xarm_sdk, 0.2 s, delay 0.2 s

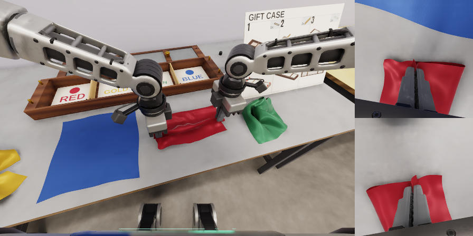R 419 -148 30, 0 0 -100, -97 -26 0, 2. L 353 61 29, 0 0 -100, 97 25 0, 2. Base. Head 0 52. Camera 115 0 413, 61 0 -79, 0 -100 0
right.set_servo_cartesian([418.7, -147.6, 29.6, -179.9, -0.2, -74.9])
right.set_gripper_position(17)
left.set_servo_cartesian([353.3, 61.5, 29.2, -180.0, 0.0, 104.7])
left.set_gripper_position(16)
base.move(0.0, 0.0, 0.0)
head.move(0.0, 52.1)

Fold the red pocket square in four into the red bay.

right.set_servo_cartesian([421.7, -146.7, 15.3, -179.9, -0.2, -74.9])
right.set_gripper_position(3)
left.set_servo_cartesian([357.0, 62.8, 15.7, -179.9, 0.0, 104.8])
left.set_gripper_position(0)
head.move(0.2, 52.0)
